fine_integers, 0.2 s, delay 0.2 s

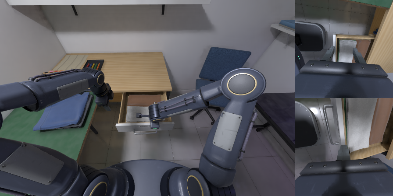R 398 -39 828, 32 1 -95, 95 3 32, 0. L 432 218 972, 17 0 -98, 98 3 17, 60. Base. Head 0 49. Camera 50 0 1461, 66 0 -75, 0 -100 0
39782,-3894,82837,20150,20835,3359,0,43244,21791,97248,20932,21644,1864,5991,0,0,0,-2,8514

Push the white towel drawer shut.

37709,-875,77539,19686,20394,4110,19,43303,21806,97208,20943,21668,1869,5991,-3,-3,1,-7,8514
